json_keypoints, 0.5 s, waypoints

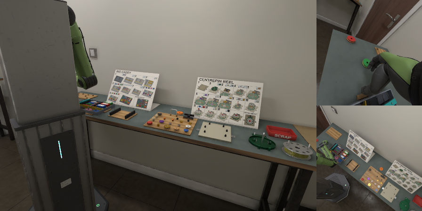R 452 -282 56, -1 -6 -100, 96 -27 1, 59, tips 15 10 124, 24 83 125, 6 84 126, -10 40 66. Base. Camera -925 184 455, 64 -70 -32, -73 -68 3
{"arm": {"points": [452.4, -274.9, 175.5, 413.8, -271.2, 55.4, 489.5, -292.3, 56.1], "thumb": [14.9, 10.0, 124.4], "index": [23.9, 83.3, 125.5], "middle": [6.5, 83.7, 125.8], "ring": [-10.1, 40.1, 65.6]}, "base": [0.0, 0.0, 0.000]}

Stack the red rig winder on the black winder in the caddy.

{"arm": {"points": [613.1, -213.1, 175.4, 573.5, -209.3, 55.5, 651.6, -219.4, 55.2], "thumb": [15.0, 9.8, 124.4], "index": [23.8, 83.2, 125.5], "middle": [6.4, 83.9, 125.8], "ring": [-10.1, 40.3, 65.6]}, "base": [-0.1, 0.0, 0.000]}
